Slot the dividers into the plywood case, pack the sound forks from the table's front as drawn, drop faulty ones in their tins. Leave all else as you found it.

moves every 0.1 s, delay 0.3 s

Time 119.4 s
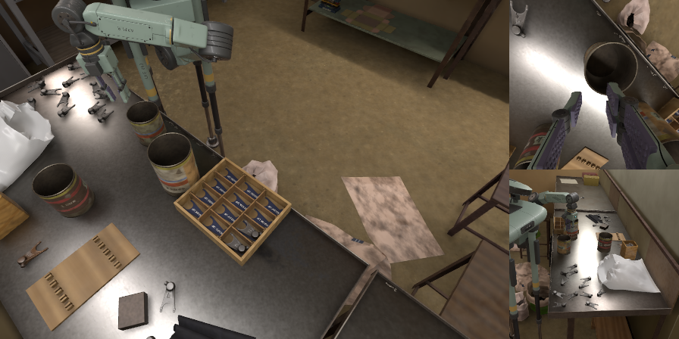C555 R389658434510599495600490499033e469623447

R462507540503508502500e455507474
R462507540503508502500e451505478
R462506541503509502500e447506480
R463506540503508501500e446505484
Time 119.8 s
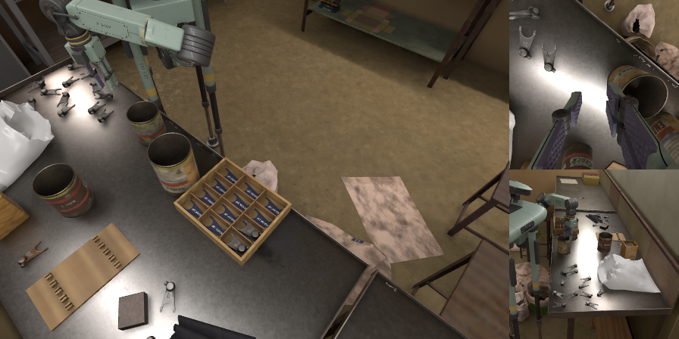C555 R371661453508600497598492485033e450622435

R462507540503508502500e441508487
R462507541503509502500e440508492
R463506540502509502500e439511496
R463506540502508502500e438511501
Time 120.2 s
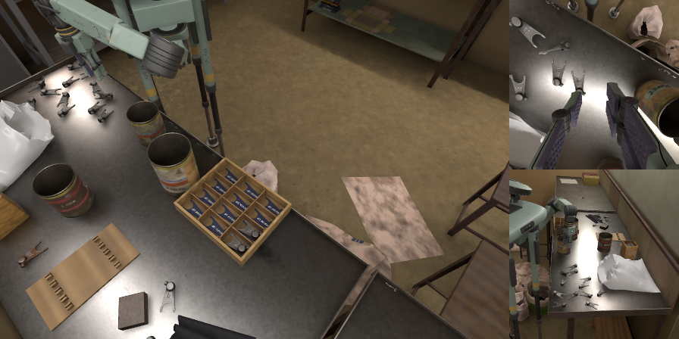C555 R357663469506600500596494474032e432624430

R464506539502508502500e446504508
R465506539503508502500e451501512
R469505533502507502500e454510510
R476504525502505502500e462514508
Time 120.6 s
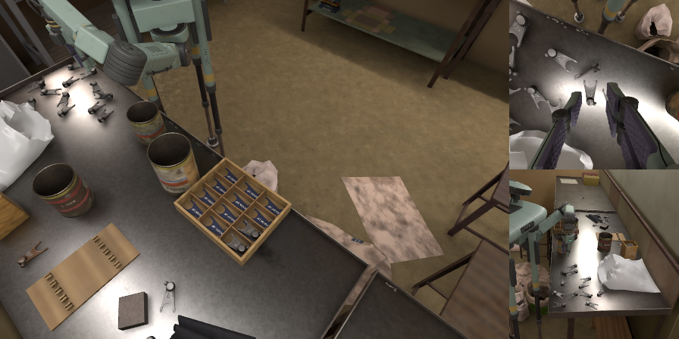C555 R341666486505600502592496462033e405627429

R484503516501503502500
R491502509501502501500
R496501504
hold
